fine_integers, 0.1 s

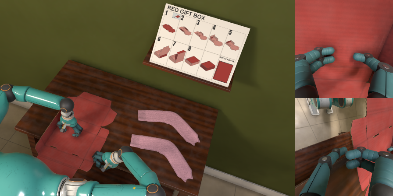R 359 -221 -7, -2 57 -82, 18 81 56, 0, tips 0 0 145, 12 11 108, -12 12 108. L 473 0 2, 1 -1 -100, -2 100 -1, 41, tips 0 30 129, 12 -28 130, -12 -28 130. Base. Camera -387 -546 1455, 66 12 -74, 32 -94 13
35902,-22053,-671,-2523,-29223,-9113,0,0,2,14523,1152,1134,10794,-1151,1155,10787,47305,-31,168,-346,31329,-203,4074,0,2951,12873,1152,-2833,12990,-1151,-2834,13006,0,0,0

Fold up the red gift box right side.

35969,-22051,-693,-2526,-29213,-9108,0,0,-2,14519,1152,1196,10813,-1151,1220,10807,47243,57,-536,-338,31358,-150,4198,0,2956,13062,1152,-2940,13178,-1152,-2928,13065,11,0,-2
